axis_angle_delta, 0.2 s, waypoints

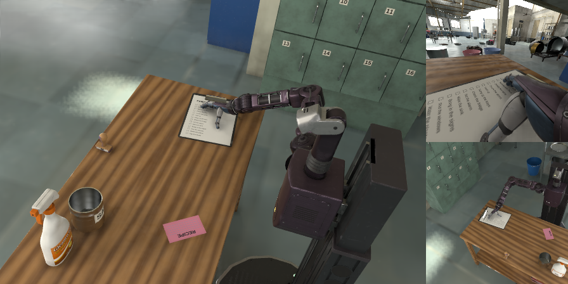R 475 -483 764, 47 39 -79, 70 -71 6, 81, tips 13 -32 89, 18 110 90, 4 111 91, -6 113 86, -25 104 71. Camera 200 875 1901, 13 -73 -68, -96 -27 11

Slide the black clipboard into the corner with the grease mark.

position: -4.1 -0.9 -0.6; rotation: 0.19 0.09 -0.98 5.6; thumb: -0.3 0.0 0.0; index: 0.0 0.0 0.0; middle: -0.2 -0.1 0.0; ring: -0.7 -0.8 0.6; little: 0.0 0.0 -0.1
